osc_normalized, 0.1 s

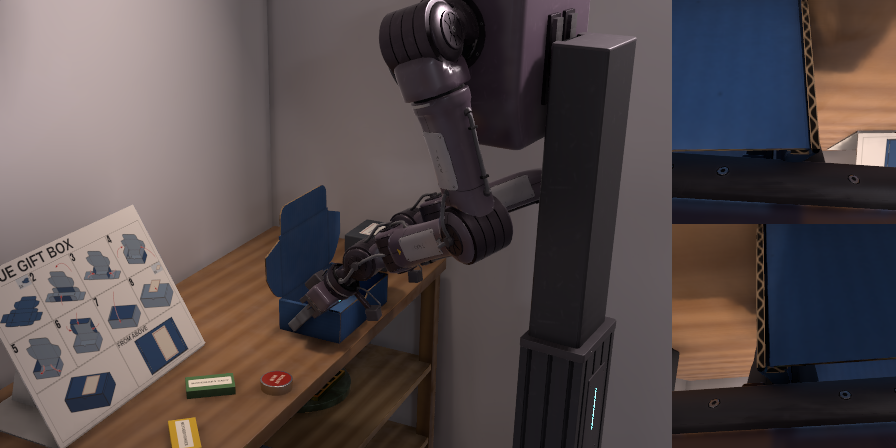R 421 -119 827, 66 8 -75, -12 99 0, 9. L 399 91 825, 65 13 -75, -11 99 8, 13. Base. Camera -599 1415 1642, 53 -77 -35, -82 -57 0

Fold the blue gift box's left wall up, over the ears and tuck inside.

[0.000, 0.000, 0.000, 0.000, 0.000, 0.000, 0.88, 0.000, -0.001, 0.002, 0.000, 0.000, 0.000, 0.80, 0.000, 0.000, 0.000]
